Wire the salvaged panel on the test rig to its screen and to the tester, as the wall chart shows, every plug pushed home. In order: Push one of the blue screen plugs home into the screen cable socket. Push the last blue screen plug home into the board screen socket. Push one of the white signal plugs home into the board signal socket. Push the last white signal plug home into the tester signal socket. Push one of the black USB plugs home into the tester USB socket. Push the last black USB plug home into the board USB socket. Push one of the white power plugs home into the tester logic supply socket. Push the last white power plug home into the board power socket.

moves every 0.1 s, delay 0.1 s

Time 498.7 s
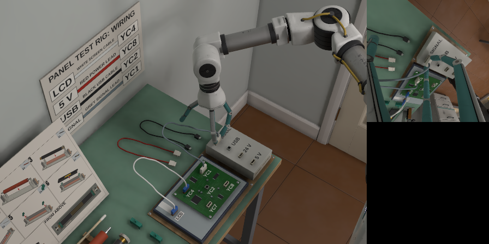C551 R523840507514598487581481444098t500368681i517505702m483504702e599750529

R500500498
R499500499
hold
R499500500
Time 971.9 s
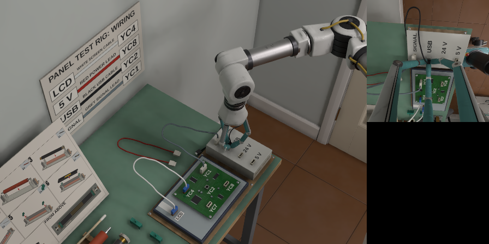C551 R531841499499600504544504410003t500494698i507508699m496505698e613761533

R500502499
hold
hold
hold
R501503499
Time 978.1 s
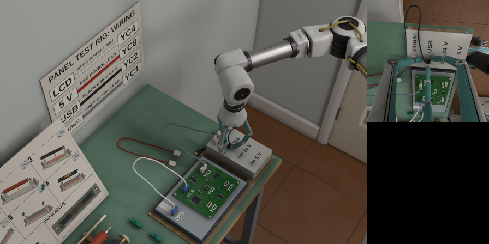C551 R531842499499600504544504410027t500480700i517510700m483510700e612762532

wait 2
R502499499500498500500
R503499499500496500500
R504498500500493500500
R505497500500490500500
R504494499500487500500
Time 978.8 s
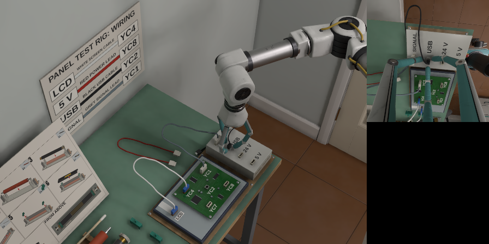C551 R532842499499600504548504412027t500480700i517510700m483510700e614762533

R504492499500485500500
R503490497500482500500
R502488497500481500500
R502484495500479500500
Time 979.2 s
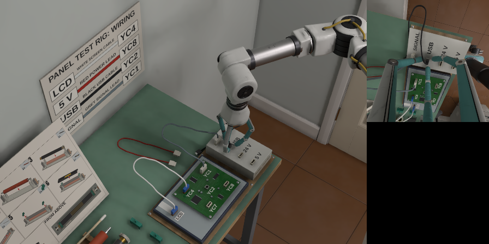C551 R533840499498600504562504421027t500480700i517510700m483510700e615761533

R502479495500479500500
R503472495500484500500
R503466496
R502459498
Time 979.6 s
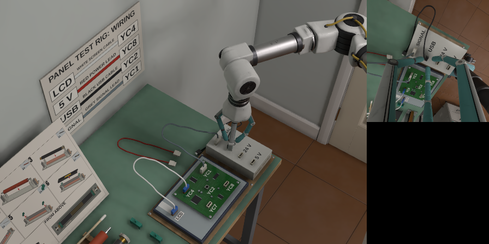C551 R533834498498600503576504436027t500480700i517510700m483510700e616758534

R501455499
R500457501
R500464502
R500476501
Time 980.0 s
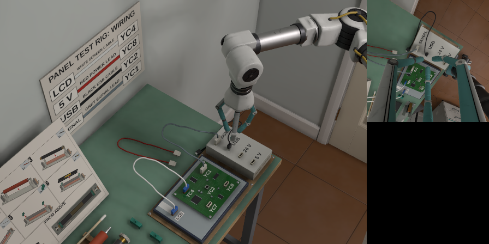C551 R534821498497600503577504437027t500480700i517510700m483510700e616754534

hold
hold
hold
hold
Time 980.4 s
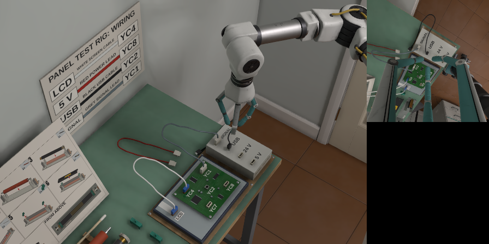C551 R534817499498600503577504437027t500480700i517510700m483510700e615753534

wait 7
R500499500500496500500t500506500i495497500m505497500
R500498502500492500500
R499498504499485501500t500506500i495498500e508498502
R498497506499480502500t500506500i495497500m505497500
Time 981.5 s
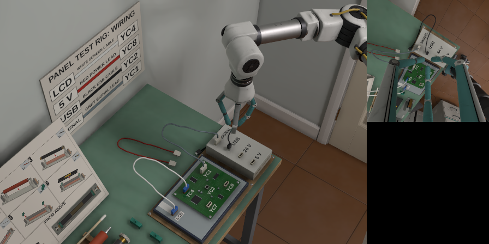C551 R533817500498600503580504441016t500486700i513507700m487507700e616752534

R498497507498477502500t500506500i495497500
R498497507498475502500t500506500i495497500m505497500
R498498507498474502500t500506500i495497500m505497500
R497498507498474502500t500505500i495497500m505497500
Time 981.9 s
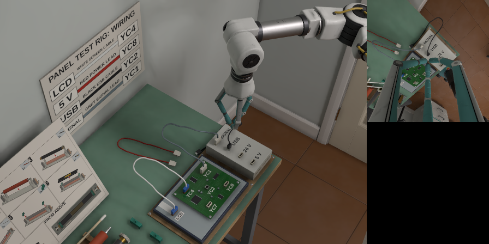C551 R533816502495600500592504462003t500493700i507504700m492504700e618752534

R497497508498474502500i495497500m505497500
R497497508498474502500t500506498i494496498m506497498
R498497507498474502500t500507497i493496497m507496497
R498498507498474502500t500506498m506497497
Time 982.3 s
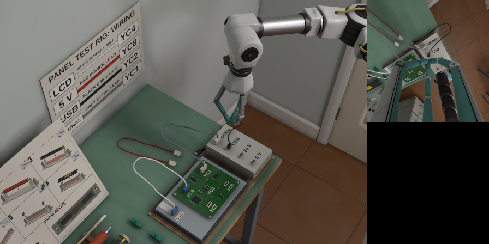C551 R531816505494600496599506489000t500495700i505503701m495503700e620753535

R498498507498474502500t500507498i493496497m507496497
R497498507498475502500i493495497
R497497508498475502500
R497497507498475502500t500506497i494496497m506496497
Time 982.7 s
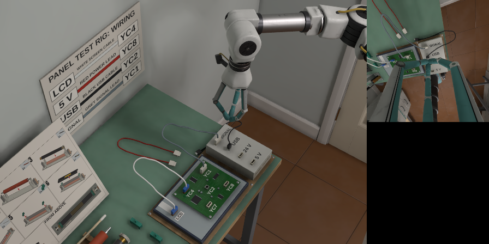C551 R531815507494599492598508517000t500496700i505503700m495504700e621754535

R497497508498474502500
R497497507499474502500
R497497508499474502500i493496497m507496497
R497497507499474502500e499499500
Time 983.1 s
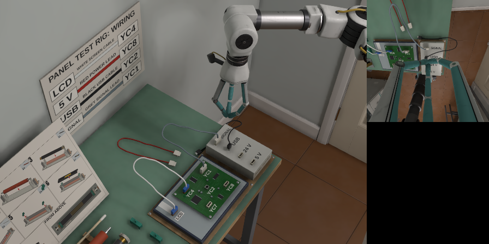C551 R530815510494599488590510543000t500496700i505504700m495504700e620755535

R497498507498474502500t500505498
R497498507498474502500
R496498508497475502500
R496500508496476504500
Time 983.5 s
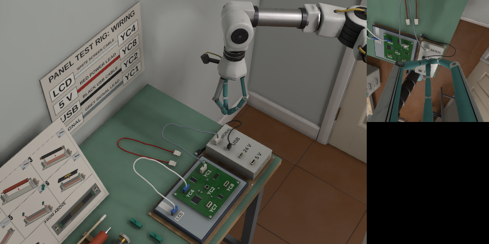C551 R529814512496599485574513566000t500496700i505504700m495504700e619755534

R495504508494478506500
R495509510491479509500
R495512510488481511500m506496497
R494514511487482512500
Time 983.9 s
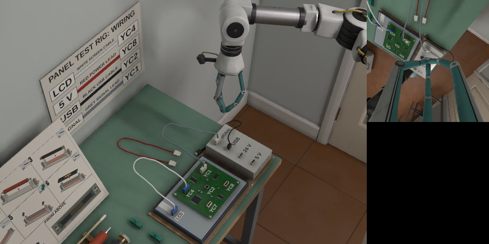C551 R527816515494597476555523581000t500496700i505504700m495504700e620758535

R493514511486482513500i494496497
R493514511486482513500m506496498
R492515511486482513500
R493515511486482513500t500505498
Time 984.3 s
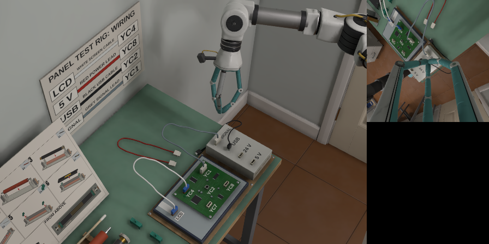C551 R524820517488591460534541585000t500496700i505504700m495504700e621764534

R492516510486482513500
R492515510486482513500
R492515510486482513500
R492515510487482513500
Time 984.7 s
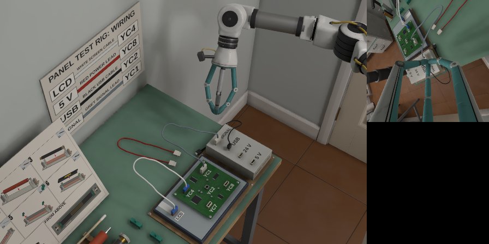C551 R522825520485582444510557581000t500496699i505504700m495504700e617770533

R492516510487482513500
R491517509487483512500
R489520506488484511500i494497497
R488524502490487509500t500504498
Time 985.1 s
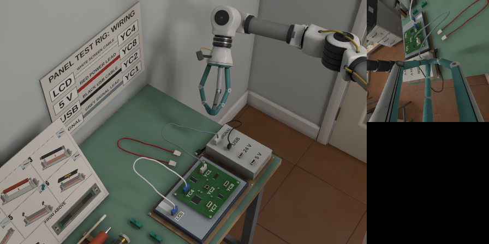C551 R519829523487571430487568572000t500496699i505504700m495504700e605776528

R486532494494491506500i494497498
R484538488
R483540483m506497498e457516469
R483538480e462516470
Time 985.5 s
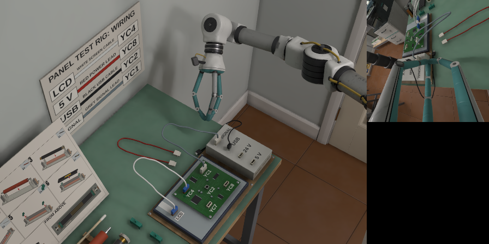C551 R514839522489564424475572565000t500495699i505504700m495504700e591781520

R486532477e477514478
R490526474e492513489
R494519474
R496514474
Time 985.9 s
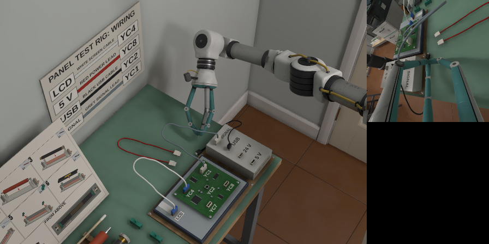C551 R509850516490564424475572565000t500495699i505504700m495504700e587785516

R497510476
R498505479
R500503483
R500500487
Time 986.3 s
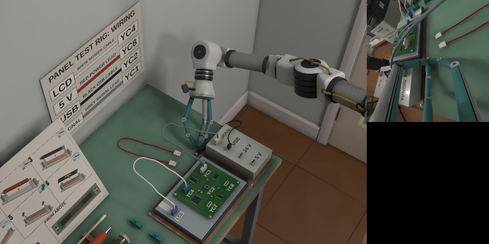C551 R508854509490565425475572565000t500495699i505504700m495504700e591788517

hold
R501499495
hold
hold
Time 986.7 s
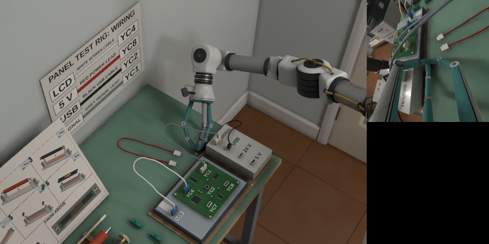C551 R508854507489565424475572565000t500495699i505504700m495504700e592788518

hold
hold
hold
R502498497
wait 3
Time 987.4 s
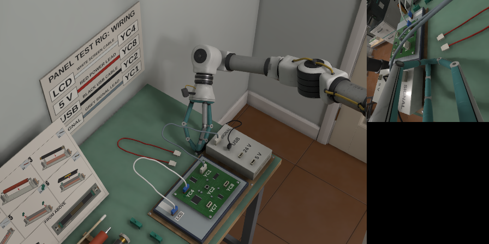C551 R508854507489565424475572565000t500495699i505504700m495504700e593788518

R501498498
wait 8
R501498497
R501498496t500505499
R501498495499499501500
R501498495
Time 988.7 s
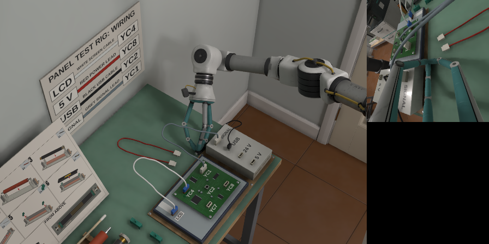C551 R508854506489565424475572565000t500496699i505504700m495504700e593788518

Rm506496497
R501498496500500500500
hold
hold
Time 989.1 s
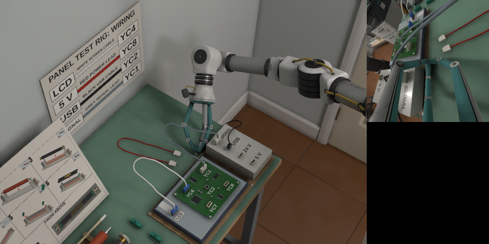C551 R508854506489564424474572564000t500496700i505504700m495504700e593789518

Rm506496498
hold
hold
R501499499
hold
hold
R501499498t500504498
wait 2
R501499498
R501499498
hold
R501499498
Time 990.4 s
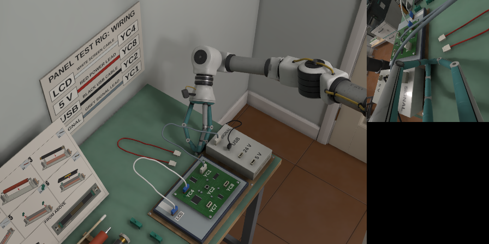C551 R508854506489564424474572564000t500495699i505504700m495504700e593789518

hold
hold
R501499498
hold
hold
R501500498
hold
Ri494496497
hold
Rm505498498
Ri494497498
hold
hold
R501500498
Rt500504498
hold
hold
Rm505499498
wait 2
R500500499
R499500501501500501500
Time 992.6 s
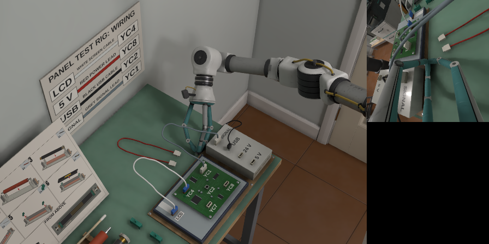C551 R508854506489564424474572564000t500494699i505503700m495502699e593789517

R498499503502501501500
R497499505504501502500m505500499
R496498507505502502500i494497498
R496499507506502503500
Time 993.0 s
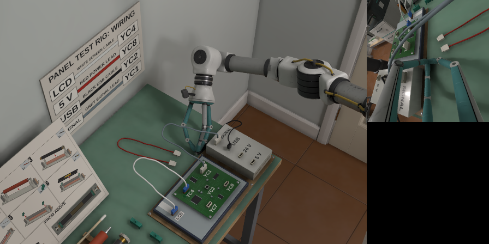C551 R507854507488565425474571566000t500494699i505503700m495502699e593788518

R497498505t500504498
hold
R500497500501501501500
hold
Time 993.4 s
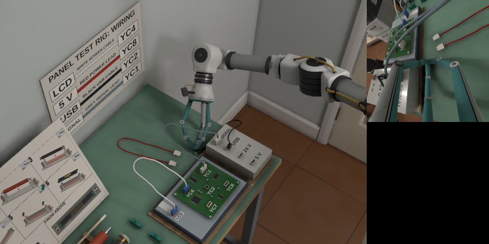C551 R506855509486568428474567569000t500495698i505503700m495503700e594788519

hold
hold
Rt500504499m505499498
R499499500502501500500
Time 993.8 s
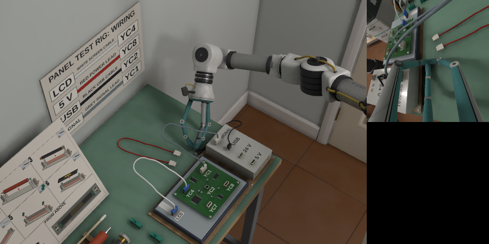C551 R506855509485568429474567570000t500495698i505503700m495503700e595788519

R498498504505502501500
R496498507508503503500
R494497509510504504500i493497498
R494497510511505504500
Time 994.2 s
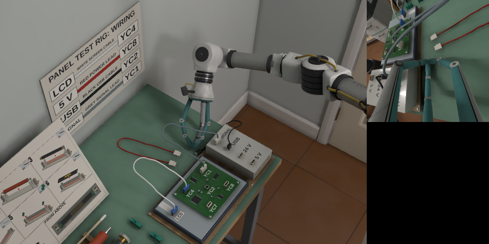C551 R504855511483572432474563573000t500495699i505504700m495504699e597786521

R493496510510505503500
R493497510510505503500
R492497510510505503500
R492497510510505502500
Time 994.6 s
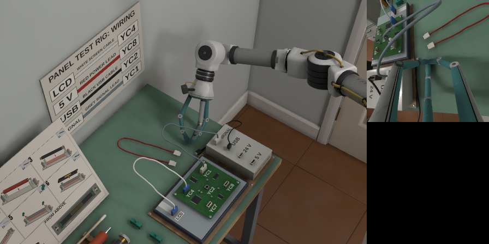C551 R502855515477578442476554581000t500495699i505504700m495504699e601784524

R493497510510505502500
R493497509509505502500
R494498507508504502500
R496498504t500504499
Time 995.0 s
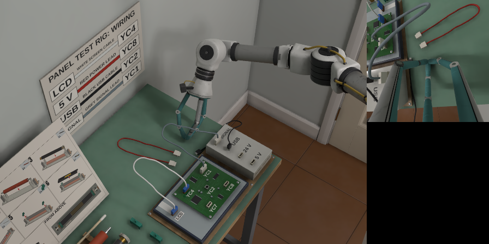C551 R499855520473583451480544587000t500495699i505504700m495504699e603782525

R498498502
R499498500502501500500
R500498499
hold
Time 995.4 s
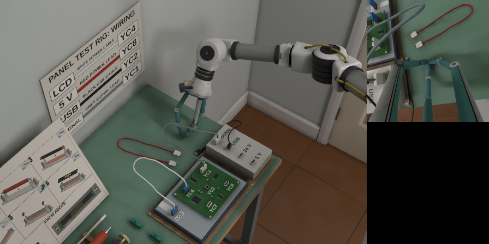C551 R498855521471585455481541589000t500495699i505504700m495504699e604781526

hold
hold
R501497499t500502499i495497498m504499499
R501495499t500494500i502501499m497503500
R501492499t500486500i510505499m490507500
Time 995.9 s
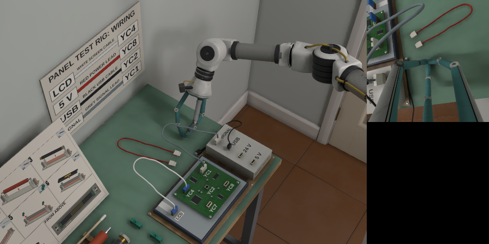C551 R498854521471585456482541589000t500494699i505504700m494504700e604781526

R501490499t500484500i512507499m488509500
R501489500497504498500t500490500i510506500m490506500
R503489502494508496500m496502500
R504490504491512493500i501500500m499499500
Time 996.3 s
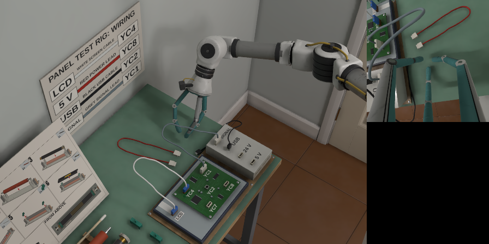C551 R498852522471584454485543589029t500479699i517511699m482512699e604780526

R505490506489514491500
R505491506488516490500t500501500
R505491507488516490500
R506491507488517490500m501499500
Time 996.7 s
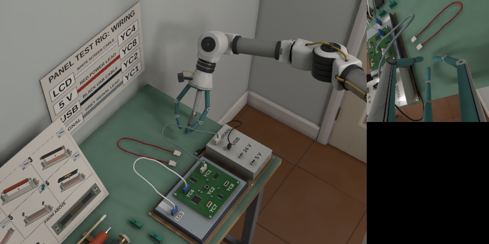C551 R500849523471581449504554584028t500480699i517510699m482511699e603780526

R507491507488517490500
R507491507488517490500t500501501m501499500
R506491507489516490500m500499500
R505492506490514492500
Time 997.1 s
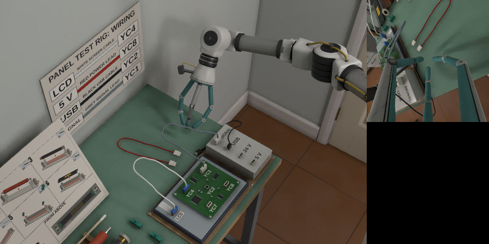C551 R501846526470577444524563573026t500481700i517510699m483510699e603780526

R504493504492511493500
hold
hold
hold
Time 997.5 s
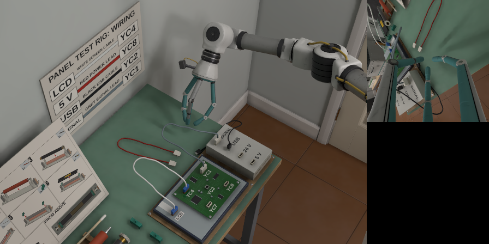C551 R502845527469574441535567566026t500481700i517510699m483510699e603781526

hold
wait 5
R502495498502504498500t500498500i502500500m498501500
R502491498503507497500t500494500i505502500m495503500
R503485499506513494500
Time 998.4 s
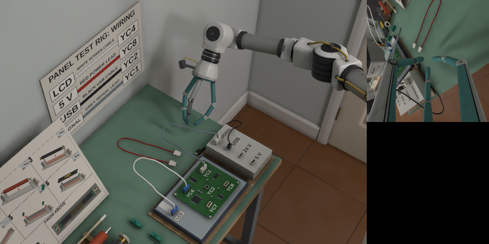C551 R502844527468576443538565566030t500479700i519511699m481511699e605780527

R504481498508516492500
R504478498510519491500
R504477498510520490500
R504476499511521490500
